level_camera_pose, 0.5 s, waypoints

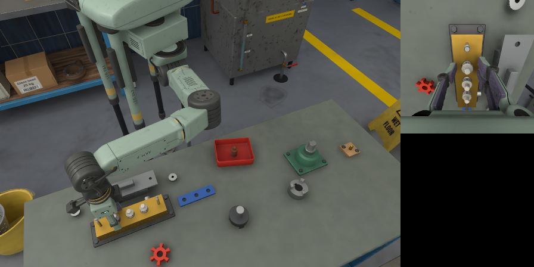R -265 750 320, 0 100 0, -38 0 93, 44. Base. Camera 1670, -2 77 64, 100 2 0
R434688330500600500462500593044 B500500500

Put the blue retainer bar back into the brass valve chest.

R438676332500600500462500593054 B500499500
